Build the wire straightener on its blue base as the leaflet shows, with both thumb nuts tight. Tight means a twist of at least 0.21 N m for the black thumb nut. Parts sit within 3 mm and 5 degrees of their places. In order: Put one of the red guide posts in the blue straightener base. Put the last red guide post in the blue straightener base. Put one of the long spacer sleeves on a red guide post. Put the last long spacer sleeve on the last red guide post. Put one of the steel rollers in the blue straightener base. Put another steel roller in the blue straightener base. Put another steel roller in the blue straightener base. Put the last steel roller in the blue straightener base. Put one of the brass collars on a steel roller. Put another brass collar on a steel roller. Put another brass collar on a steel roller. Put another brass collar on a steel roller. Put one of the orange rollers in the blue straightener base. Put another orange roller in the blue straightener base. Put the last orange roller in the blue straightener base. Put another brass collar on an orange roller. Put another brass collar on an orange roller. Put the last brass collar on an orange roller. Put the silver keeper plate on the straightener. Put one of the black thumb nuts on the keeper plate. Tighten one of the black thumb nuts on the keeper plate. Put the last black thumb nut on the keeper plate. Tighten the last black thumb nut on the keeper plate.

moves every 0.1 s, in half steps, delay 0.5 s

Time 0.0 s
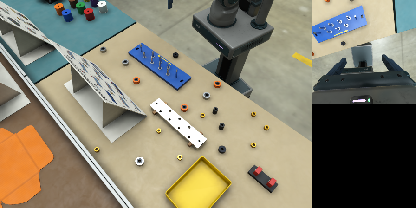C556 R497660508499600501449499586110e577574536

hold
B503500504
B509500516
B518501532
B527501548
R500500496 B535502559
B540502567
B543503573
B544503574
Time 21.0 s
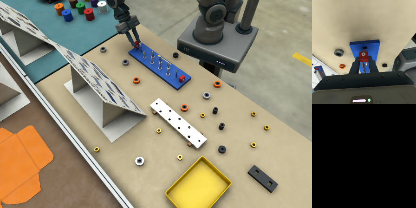C556 R463705486535587464572500570025e504591497

hold
R501498506
R501496512
R501500510
R502506504
R502512500
R500514500
R500510500
R500504500
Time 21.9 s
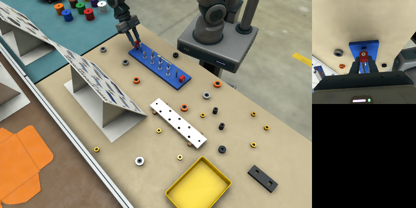C556 R463704487535587464572500570025e504590497

hold
hold
R500502500
R500504500
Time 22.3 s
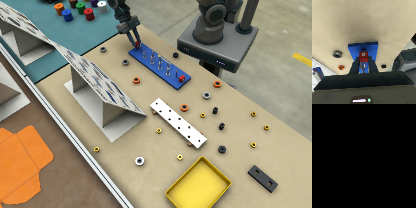C556 R463706488535587464572500570025e503591497

hold
hold
hold
R500502500
R500506500
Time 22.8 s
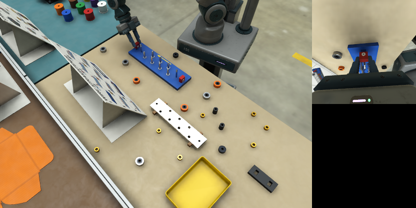C556 R463707487535587464572500570025e502592497

R500506500
R500504500500500500514
R500502500500500500506
hold
hold
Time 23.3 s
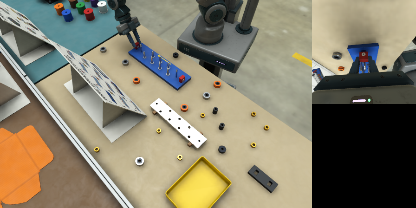C556 R463708487535587464572500570025e502592497

R500498500
R500484500
R500470500
R502466500
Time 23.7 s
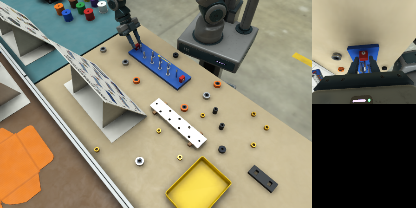C556 R463709487535587464572500570031e501592497

R502470500
R500480500
R500490500
R500496500
hold
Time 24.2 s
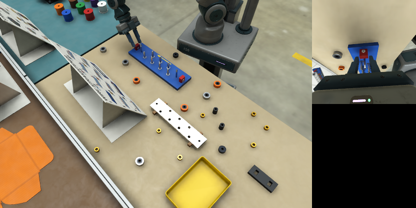C556 R463706487535587464572500570031e503591497

hold
hold
R513490487500494500500
R529478469500486500503
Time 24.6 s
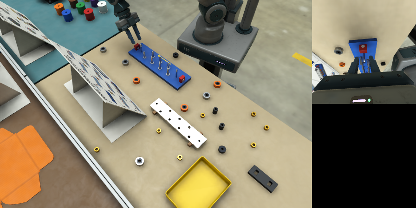C556 R463701488535587464572500570031e506589497

R553476443500476500500
R569482425500468500500
R580488414500462500500
R584492409500462500500
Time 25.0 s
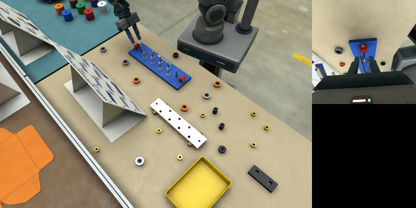C556 R463701487535587464572500570031e506589498

R586494409500462498500
R584496409500462498500
R584496409500464500500
R584498409500464500500
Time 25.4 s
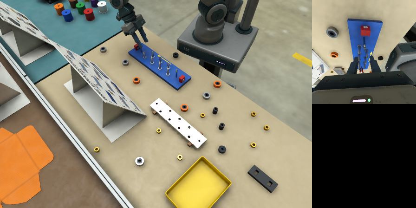C556 R475697475541587471557500582034e513585494

R584500409500464500500
R579500408500466500500
R581500408500466500500
R582502410500466498500
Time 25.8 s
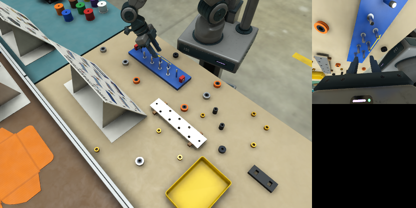C556 R492695455547587484532500595034e522582488

R582504410498466498500
R580504410498466500500
R580504410498466500500
R579506408500468500500
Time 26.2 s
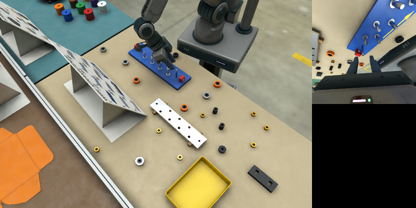C556 R510695436550587497507499600034e527582480

R578510410500468500500
R578516410500468498500
R576526414498470498500
R567534421498474500500
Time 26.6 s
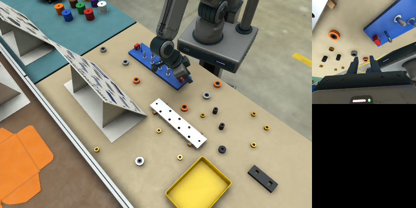C556 R527696417549587509482500598034e529585470

R547540445498484500500
R525540471500492500500
R507526491
hold
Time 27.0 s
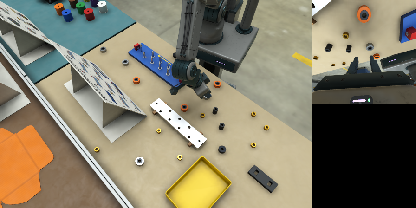C556 R543699397546586521459500591034e531592455

hold
hold
hold
hold
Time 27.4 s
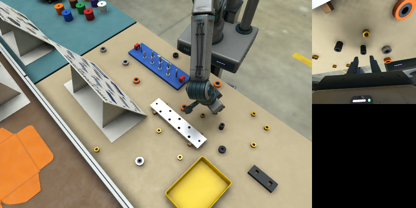C556 R552707387543586526449499586034e533601442

R500512500
R500524500
R500530502
R500526502
R500518500
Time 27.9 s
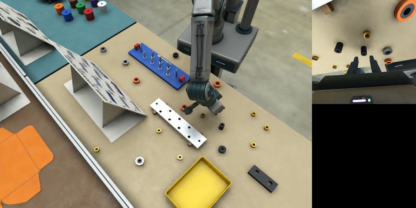C556 R552707387543587526449500586034e533602441

R500508500498500500466
hold
R500500500500500500500
hold
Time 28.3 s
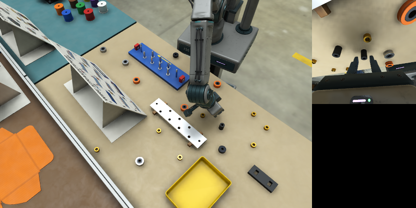C556 R552712387543586526449500586034e532603440

hold
hold
hold
hold
